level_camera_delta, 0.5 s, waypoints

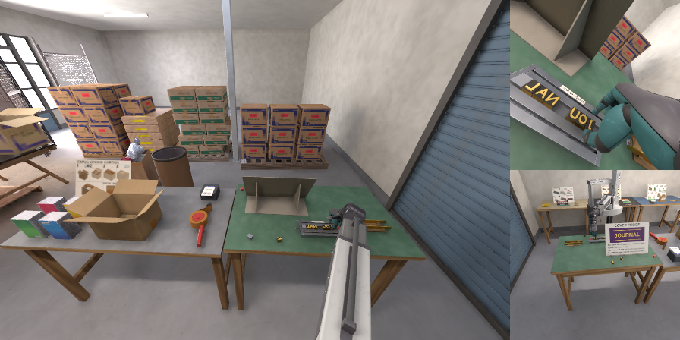R 420 732 654, 0 100 2, 8 -2 100, 15, tips 15 23 122, 15 71 123, 6 35 83, -9 31 74, -18 31 66. Base. Camera 786, 0 51 86, 100 0 0

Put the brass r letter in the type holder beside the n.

R369482476499567500505t500497500i500504500m500501503r500501503l500501503 B500500500
